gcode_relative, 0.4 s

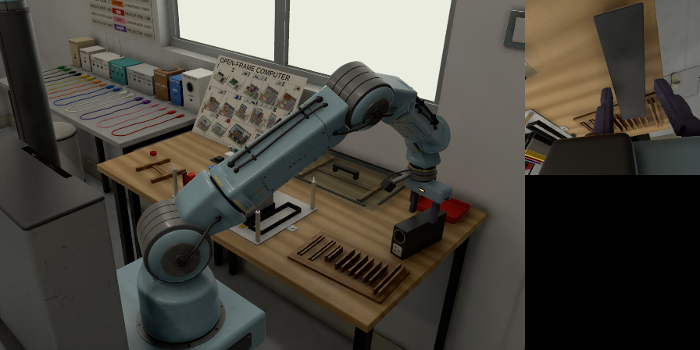R 661 -149 100, 0 0 -100, -18 -98 0, 48. Base. Camera -359 -614 742, 64 61 -46, 69 -72 0

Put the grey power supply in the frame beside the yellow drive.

G91 G1 X-0.5 Y-1.6 Z-20.1
